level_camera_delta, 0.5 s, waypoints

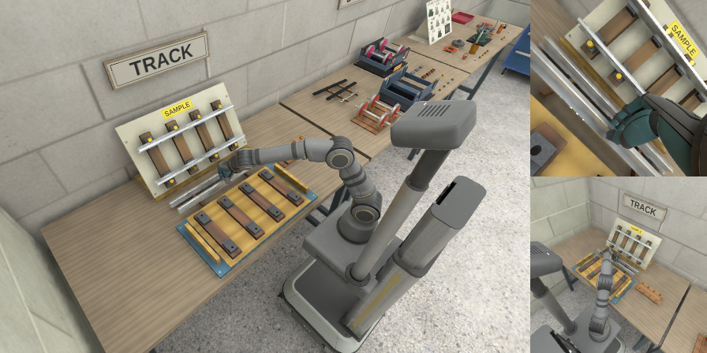R -123 901 801, -2 100 3, -70 -3 72, 5, tips 13 31 104, 18 48 105, 4 48 106. Base. Camera 969, 3 74 67, 100 -4 0

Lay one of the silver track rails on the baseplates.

R621480377500500500495t501514495i499492497m500495498 B500500500
